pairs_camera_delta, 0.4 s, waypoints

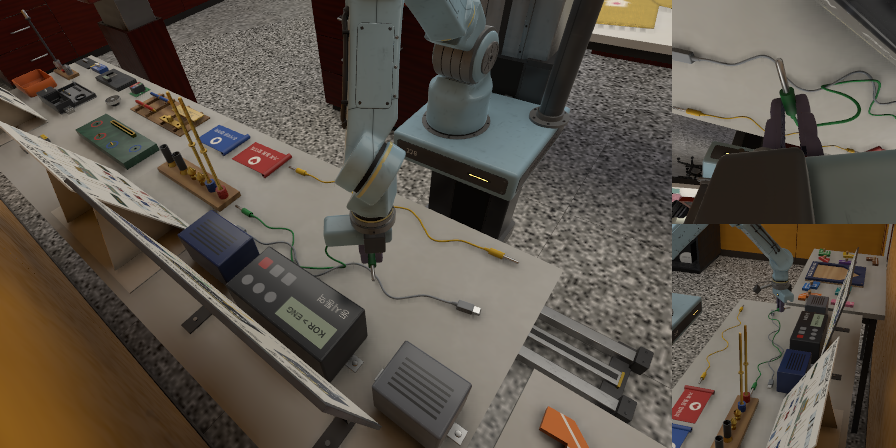R 67 53 655, 11 67 73, -99 7 9, 12. Base. Camera 1402, -11 -67 -74

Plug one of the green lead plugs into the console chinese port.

position x=-78 y=-11 z=+76 rotation rx=+4.0 ry=+22.1 rz=+24.1 grip=-12 | base forward=+0 left=+0 turn_left=+0.0
